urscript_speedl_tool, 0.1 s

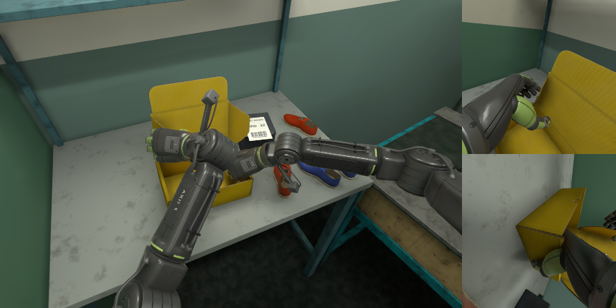R 20 631 561, -20 71 68, -89 17 -44, 3, tips 15 34 124, 21 54 125, 5 51 123, -12 48 120, -28 51 109. L -141 461 515, -6 67 74, 99 11 -1, 61, tips 15 -9 124, 21 -87 125, 4 -84 125, -13 -84 122, -28 -87 110. Base. Camera 657, 0 71 71, 100 -1 0

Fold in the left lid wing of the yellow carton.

speedl(in_tool([-0.001, 0.006, -0.002, 0.00, 0.00, 0.00]), a=5) # right
rq_move(255) # right
set_thumb([0.000, 0.000, 0.000]) # right
set_index([0.000, 0.000, 0.000]) # right
set_middle([0.000, 0.000, 0.000]) # right
set_ring([0.000, 0.000, 0.000]) # right
set_little([0.000, 0.000, 0.000]) # right
speedl(in_tool([-0.044, -0.041, -0.085, -0.01, -0.03, 0.17]), a=5) # left
rq_move(99) # left
set_thumb([0.000, 0.000, 0.000]) # left
set_index([-0.001, 0.009, -0.004]) # left
set_middle([0.000, 0.000, 0.000]) # left
set_ring([0.000, 0.000, 0.000]) # left
set_little([0.000, 0.000, 0.000]) # left
set_base([0.000, 0.000, 0.00])
